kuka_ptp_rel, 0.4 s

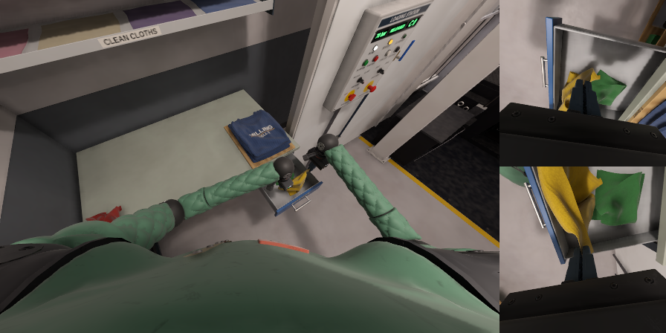R joints 6 37 -20 108 42 -99 86, 603 -340 871, -4 7 -100, 85 53 0, 3. L joints 25 12 -67 106 27 -95 12, 503 -169 869, 8 -13 -99, 87 50 0, 2. Torso joints 920. Base. Head 0 58. Camera 129 -5 1664, 52 0 -85, 0 -100 0

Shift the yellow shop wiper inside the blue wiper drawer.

R: PTP_REL {A1 1.86, A2 1.95, A3 0.47, A4 3.93, A5 3.12, A6 -4.05, A7 2.75}
R: GRIP(0.0)
L: PTP_REL {A1 1.14, A2 -0.60, A3 1.38, A4 4.64, A5 1.33, A6 -5.51, A7 2.22}
L: GRIP(0.0)
